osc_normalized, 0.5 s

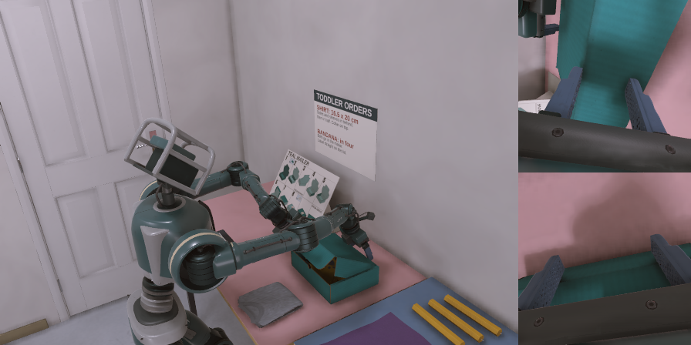R 694 -111 77, 38 1 -93, 1 -100 -1, 98. L 471 -66 182, 61 2 -79, -79 -3 -61, 49. Base. Camera -196 -1232 1055, 37 84 -41, 90 -43 -8

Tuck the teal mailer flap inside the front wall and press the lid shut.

[0.000, 0.000, 0.000, 0.000, 0.000, 0.000, -0.79, 0.041, 0.010, -0.051, -0.006, -0.146, -0.018, 0.10, 0.000, 0.000, 0.000]
